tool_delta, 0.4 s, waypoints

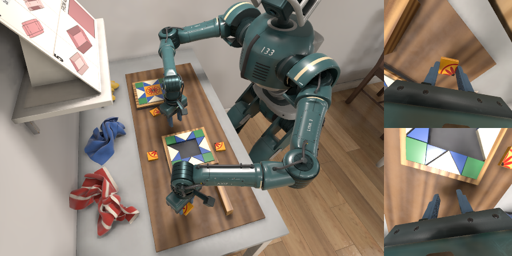R -80 773 681, 0 100 0, -71 0 -70, 41. L -29 771 302, 0 100 -1, -68 -1 -73, 40. Base. Camera 842, -1 77 64, 100 1 0

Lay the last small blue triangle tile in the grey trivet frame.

R417442501500499547500 L441423501501500460490 B500500500
